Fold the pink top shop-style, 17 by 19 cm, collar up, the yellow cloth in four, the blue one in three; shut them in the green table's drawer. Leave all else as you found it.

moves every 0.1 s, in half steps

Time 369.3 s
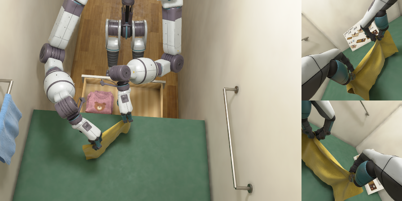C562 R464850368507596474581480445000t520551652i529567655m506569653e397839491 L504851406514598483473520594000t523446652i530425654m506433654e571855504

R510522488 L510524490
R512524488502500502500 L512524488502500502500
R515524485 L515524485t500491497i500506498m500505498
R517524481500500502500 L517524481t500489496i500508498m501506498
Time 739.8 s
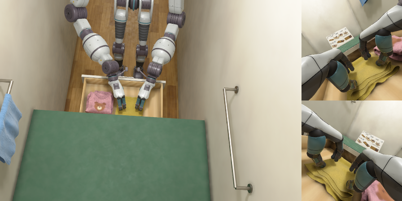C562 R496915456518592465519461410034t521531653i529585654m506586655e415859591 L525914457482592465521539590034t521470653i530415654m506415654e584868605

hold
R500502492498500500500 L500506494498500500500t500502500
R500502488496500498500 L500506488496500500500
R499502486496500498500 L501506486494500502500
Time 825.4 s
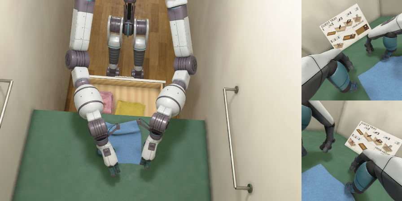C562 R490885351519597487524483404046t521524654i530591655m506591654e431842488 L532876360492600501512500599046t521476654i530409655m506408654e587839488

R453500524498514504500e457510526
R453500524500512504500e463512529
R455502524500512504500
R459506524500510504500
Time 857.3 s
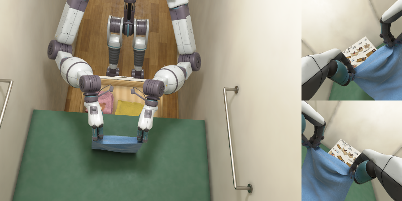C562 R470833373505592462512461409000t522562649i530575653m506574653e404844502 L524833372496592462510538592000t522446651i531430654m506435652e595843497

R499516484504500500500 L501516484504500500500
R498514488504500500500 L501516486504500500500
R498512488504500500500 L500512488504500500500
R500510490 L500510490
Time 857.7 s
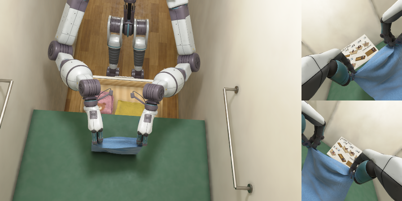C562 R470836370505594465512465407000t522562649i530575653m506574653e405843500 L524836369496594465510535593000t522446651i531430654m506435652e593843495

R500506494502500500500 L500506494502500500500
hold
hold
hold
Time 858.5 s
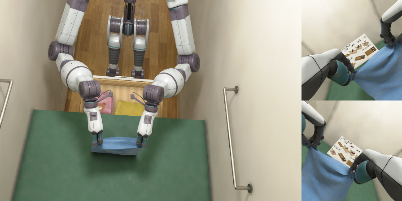C562 R470837370505594466512466407000t522562649i530575653m506574653e406843499 L524837369496594466510534593000t522446651i531430654m506435652e593842495

hold
hold
hold
hold
R500508488 L498508490
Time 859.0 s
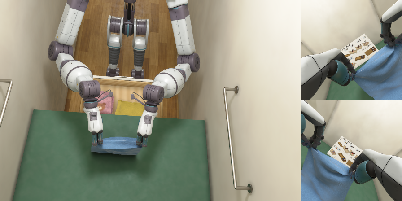C562 R470837370505594466512466407000t522562649i530575653m506574653e406843499 L524837369496594466510534593000t522446651i531430654m506435652e593842495

R499516476502500500500 L497516482502500498500
R497520470e503490484 L495520476
R495520468 L495520474502498500500
R495524468502500500500 L495524476502498500500
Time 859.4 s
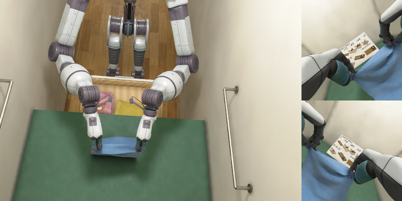C562 R469841364504594467512467406000t522562649i530575653m506574653e407841497 L523841364496594467510533594000t522446651i531430654m506435652e590842493

R497522468502498500500 L495524474502498500500
R497524466502498502500 L497524470502498500500e489492484
R498528462 L497526468504498500500
R498532458502500500500 L497532468504498500500
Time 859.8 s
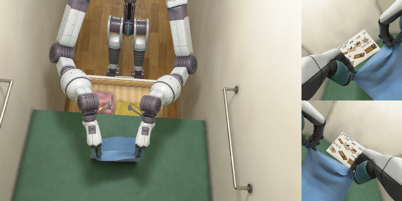C562 R469846357504595469513469406000t522562649i530575653m506574653e409839493 L522846359497595469509531595000t522446651i531430654m506435652e587840489

R498532458502498500500 L495530464502498500500
R498536458504498500500 L498530462502498500500
R498536456 L498532462502498500500
R500538456502500500500 L498534462504498498500
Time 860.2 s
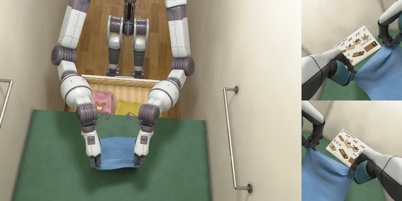C562 R468853348504596472514471405000t522562649i530575653m506574653e414836487 L522853351497596472508528596000t522446651i531430654m506435652e582839485

R502538458502500500500 L500534462504498498500
R502536460502498500500 L500530462502498500500
R500538462504498500500 L499532466502498500500
R499536464504500502500 L499528466502498500500
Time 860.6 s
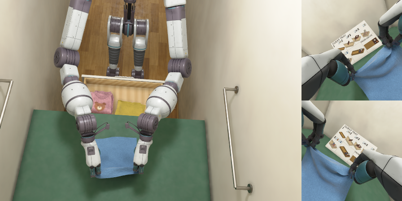C562 R468862339504597474515474405000t522562649i530575653m506574653e419833482 L522860343498597475506525597000t522446651i531430654m506435652e577836481

R501534466502500502500 L499528468504498500500
R501534468502500500500 L501526470
R503532472504500500500 L503524472502498500500
R501526474 L501522474502498500500
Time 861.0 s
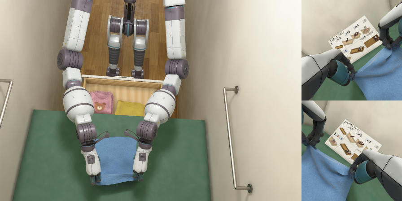C562 R469870331504597477516477404000t522562649i530575653m506574653e425828476 L522867335499597477505523597000t522446651i531430654m506435652e572833476

R503526476502498500500 L501518476
R501526478502498500500 L503520478502498498500
R501522480 L503518480
R502514488 L498508488
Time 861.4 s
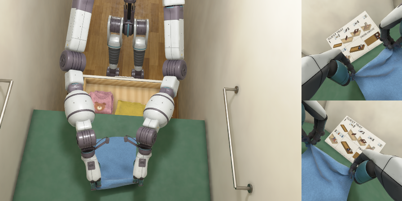C562 R469876326504598479517479404000t522562649i530575653m506574653e429824472 L523871330499598479504521598000t522446651i531430654m506435652e568829473

R502504496500500500500 L500504496
hold
hold
hold
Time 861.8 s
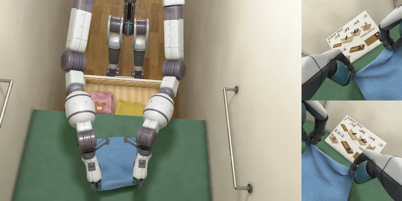C562 R469876326504598479517479404000t522562649i530575653m506574653e430824471 L523871329499598479504521598000t522446651i531431654m506435652e568829472

hold
R498502500 L500500500
hold
hold
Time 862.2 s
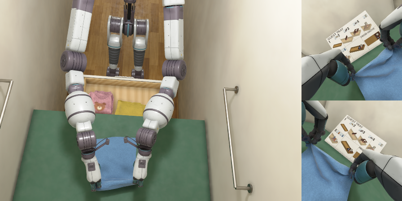C562 R469876326504598479517479404000t522562649i530575653m506574653e430824471 L523872329499598479504521598000t522446651i531431654m506435652e568829472

R500500500
hold
hold
R498500508 L498504508
R497502516 L497506516
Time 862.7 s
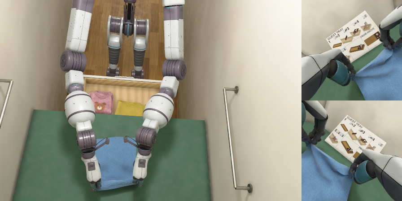C562 R469877327504598479517479404000t522562649i530575653m506574653e429825472 L522872331499598479504521598000t522446651i531431654m506435652e568830473

R495504520 L497508522
R495500518498500500500 L495506522498500500500
R495504520 L495510522
R495510524498500500500 L495516526e513518521
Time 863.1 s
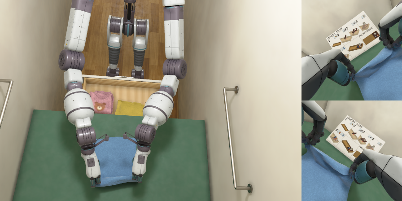C562 R468878331504598478517478404000t522562649i530575653m506574653e426829476 L521874336500598478504522597000t522446651i531431654m506435652e570834477

R495510524 L495516526498500502500e515518521
R495510524498500500500 L495516528
R495514524 L495520528498500500500
R493520526 L495524528
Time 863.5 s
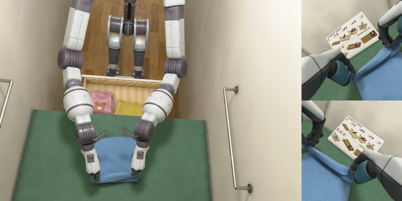C562 R467880336504597477517476404000t522562649i530575653m506574653e423833481 L520877341499597477504523597000t522446651i531431654m506435652e573838482

R493520522498500500500 L495526526
R495518520 L495522522498500500500
R497518518 L495524520
R497520516e490508512 L497524518
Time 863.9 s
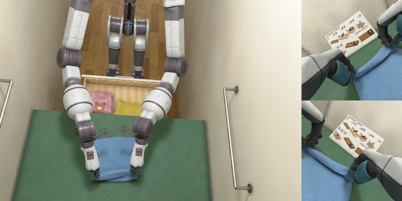C562 R465884341504597476517476404000t522562649i530575653m506574653e421837486 L519883346499597476504524597000t522446651i531431654m506435652e573842487

R498518512 L499524516
R498518510 L498520512
R498518508 L498522510
R498516508 L498520510
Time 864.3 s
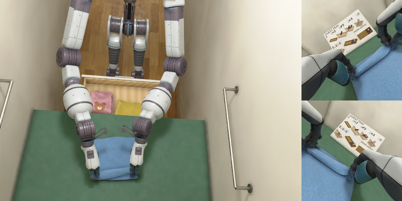C562 R465888343504597476517476404000t522562649i530575653m506574653e419839488 L519888349499597476504524597000t522446651i531431654m506435652e573845490

hold
R500502502
hold
L500502500
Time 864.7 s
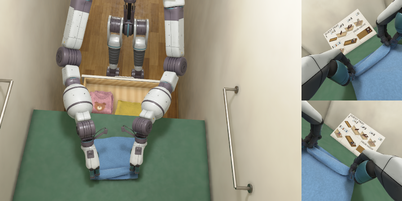C562 R465889343504597476517475405000t522562649i530575653m506574653e419839489 L519889349499597476504524597000t522446651i531431654m506435652e573845490

hold
hold
hold
R500498500
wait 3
Rt502509496i500492498m500497499 Lt501486494i499513495m501502499
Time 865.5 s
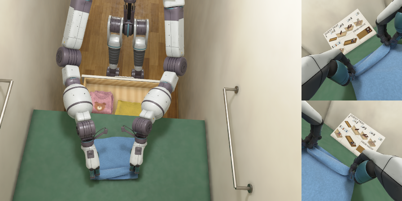C562 R465889343504597476517476404000t522562649i530575653m506574653e419839489 L519889349499597476504524597000t522446651i531431654m506435652e573845490

Rt501493501i500499500m500503500 Lt500501499i499501498m500493501
Rt500474504i500508501m500510501 Lt499518502i499488500m500483502
Rt499468504i500511501m500513501 Lt499524503i499484501m500482502
Rt499475503 Lt500523502i500484501m500485501
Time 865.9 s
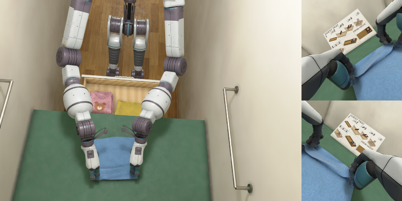C562 R465889343504597476517476404026t522537653i530583654m506584654e419839489 L519889349499597476504524597025t521464653i530418655m506418654e573845490

Ri500505501 Lt500511501i500493500m500493500
Lm500497500
hold
hold
R500498500 L500498500
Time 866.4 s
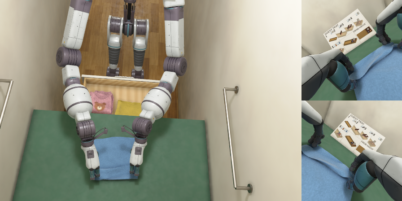C562 R465889343504597476517476404036t521530653i530586655m506587654e419839489 L519889349499597476504524597037t522471653i530414654m506414654e573845490

hold
R500498500 L500498500
R500498500 L500498500
hold
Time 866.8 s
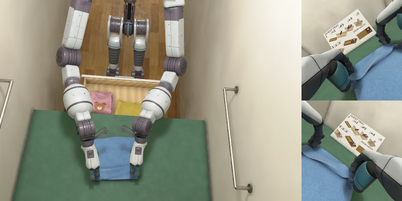C562 R465888343504597476517476404036t521530653i530586655m506587654e419839489 L519888350499597476504524597037t522471653i530414654m506414654e573845490

R500498500 L500496500
R500498500
R500496500 L500498500
L500498500
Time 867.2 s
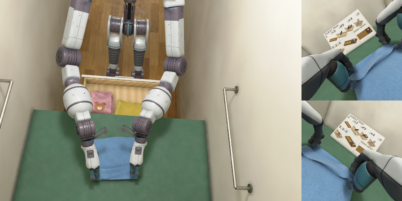C562 R465887343504597476517476404036t521530653i530586655m506587654e419839489 L519888350499597476504524597037t522471653i530414654m506414654e573845490

hold
hold
hold
R502502498506500500500 L500502498506500500500
R506504494512500500500 L498504496512500500500
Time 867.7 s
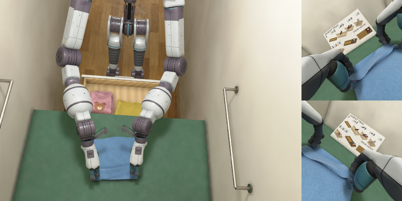C562 R465888343504597476517476404036t521530653i530586655m506587654e419839488 L519888350499597476504524597036t522471653i530414654m506414654e573845490

R508504490516500503500 L498504494516502499500
R508508492518500503500 L498510496518502499500
R508508492518500503500 L498508496518502499500
R508506490518500503500 L498506496520500499500
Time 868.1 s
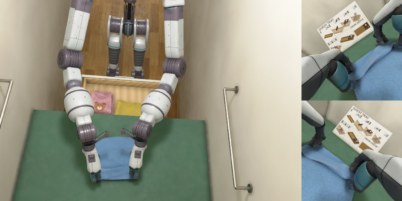C562 R467889342502599490517490402036t521530653i530586655m506587654e423833481 L518890349500599490505510599036t522471653i530414654m506414654e571840484

R506506492516500505500 L498504496518500499500
R506504494514500503500 L496504498514502499500
R504504506510500502500 L498504508508502500500
R499498516 L499500516504500500500
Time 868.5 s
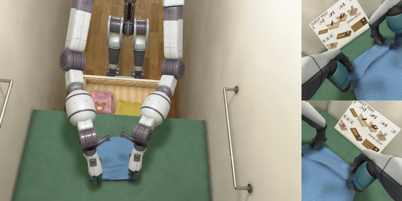C562 R468890342500600500517500401036t521530653i530586655m506587654e428829476 L517891349500600500506500600036t522471653i530414654m506414654e568837480

R499498522502500500500 L501500522
R497498522 L499498522
R497498520 L499500520502500500500
R497502520502500500500 L497500518
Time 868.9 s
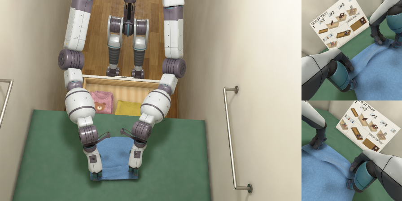C562 R467890347500600501517501401036t521530653i530586655m506587654e425832479 L518890354500600501506499600036t522471653i530414654m506414654e570839483

R499502520 L497500520502500500500
R499500520502500500500 L499502522e514506509
R497500522502500500500 L499500520502500500500
R497500522502500500500 L499498520504500500500
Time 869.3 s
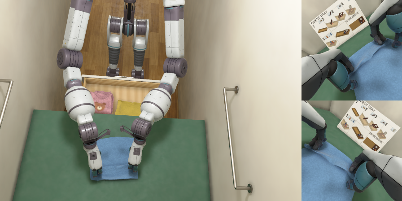C562 R467890350500600502517502401036t521530653i530586655m506587654e422834482 L517891358500600502505498600036t522471653i530414654m506414654e573841485

R497502522 L499500520
R497500522502500500500 L499502520
R497500522 L499502520
R497502524 L499500520
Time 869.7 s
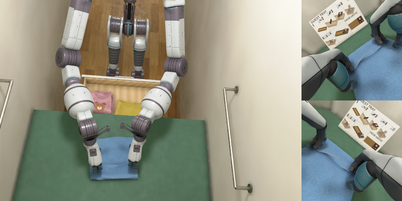C562 R467890355500600503517503401036t521530653i530586655m506587654e419837486 L517890363500600503505497600036t522471653i530414654m506414654e574843488

R497502524 L499500520
R499498522 L499500520
R499500522 L501502520
R497502522 L501500520
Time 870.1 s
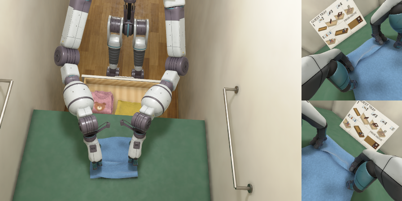C562 R466890361499600503517503401036t521530653i530586655m506587654e416839490 L517891368500600504505496600036t522471653i530414654m506414654e576845491

R497502522 L499500520
R497500522e481506515 L499500520
R497492516 L499494514
R498482508 L500482504
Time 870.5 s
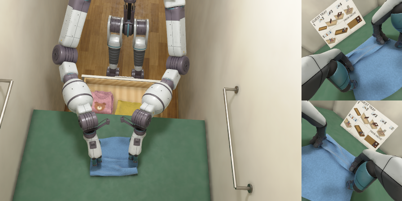C562 R465890365499600503517503401036t521530653i530586655m506587654e413841493 L517891371500600504505496600036t522471653i530414654m506414654e578847494

R496472504 L500472500
R494472506 L500470504
R496470508 L500470506
R498470508 L500470504
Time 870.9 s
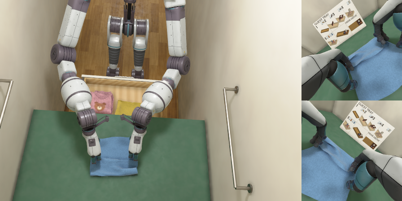C562 R465884367500600503517503401036t521530653i530586655m506587654e411840493 L517884372500600503505497600036t522471653i530414654m506414654e578846493

R498474506 L500474504
R498478504 L500480502
R498488502 L500488500
hold
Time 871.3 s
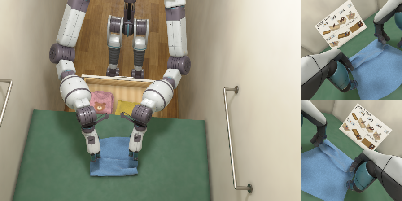C562 R464879368500600503517503401036t521530653i530586655m506587654e409839493 L517879373500600503506497600036t522471653i530414654m506414654e579845492

hold
hold
hold
hold
R498500488504500500500 L500500488504500500500
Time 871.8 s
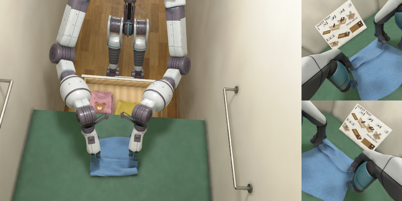C562 R464879368499600504517504402036t521530653i530586655m506587654e409839493 L517879373500600504506496600036t522471653i530414654m506414654e579845492

R499500476508500500500 L501500472506500500500
R501498466510502500500 L502498460508500500500
R501502464510502500500 L502502458512502500500
R498502460512502500500 L502500454512502500500
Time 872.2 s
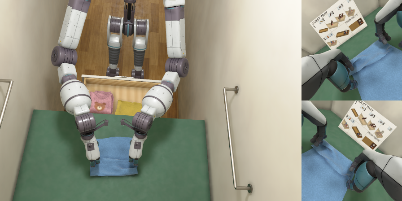C562 R464879361499599511516511402036t521530653i530586655m506587654e414835486 L517879364500599512506488599036t522471653i530414654m506414654e575840485

R498498454514502501500 L500498450512502500500
R500498452514502503500 L500498448514502501500
R500500452514502503500 L502500444514500501500
R498500452514502501500 L500500444514500501500
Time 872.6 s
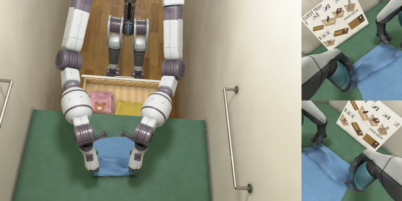C562 R464879352499598521514521403036t521530653i530586655m506587654e423824473 L517879355499598521507479597036t522471653i530414654m506414654e567829473

R498498452512502500500 L500500448512502500500
R500498458510500500500 L500498454510502500500
R500498462510500502500 L502498458510500498500
R499500466508502502500 L502498462508500498500
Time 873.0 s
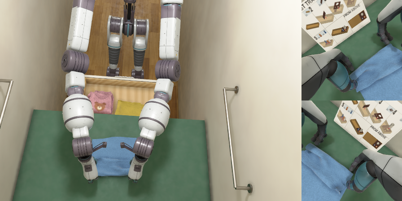C562 R463879342499595532514532406036t521530653i530586655m506587654e435810461 L518879344499595532508468594036t522471653i530414654m506414654e556814461

R501498472506502500500 L501496468506502500500
R501500486 L501500484504500500500
R500498494500500502500
R498500500500500502500
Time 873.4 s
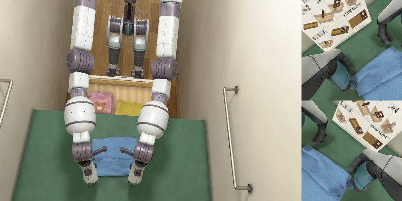C562 R463879340499594534513534407036t521530653i530586655m506587654e443799456 L518879341499594535508465593036t522471653i530414654m506414654e550804455

hold
hold
R502502500496500500500t500499500i500501500m500501500 L500502502496500500500t500501500i500498500m500499500
R504502502492500500500t500495500i500505500m500505500 L502504504492500500500t500503500i500497500m500497500
